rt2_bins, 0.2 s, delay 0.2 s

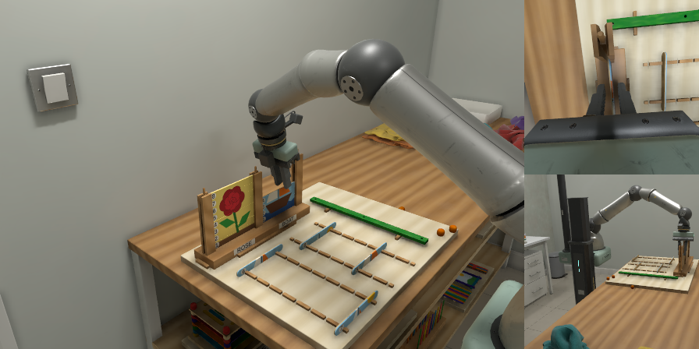R -80 -641 131, -28 -1 -96, -2 100 0, 20. Base. Camera 667 26 593, -65 -64 -40, -70 72 -2

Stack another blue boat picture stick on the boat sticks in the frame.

0 127 160 124 128 128 128 209 128 128 128
